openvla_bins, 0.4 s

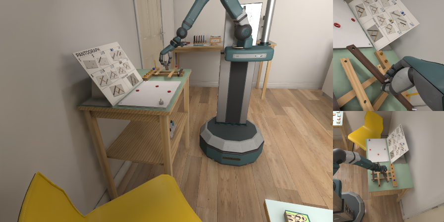R -4 -342 1310, 1 86 51, -99 6 -9, 15, tips 15 31 125, 21 62 126, 4 61 125. Base. Camera 1174, -7 -89 -46

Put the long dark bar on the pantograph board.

112 163 63 125 99 113 2 128 128 128 128 128 128 128 128 128 128 128 128
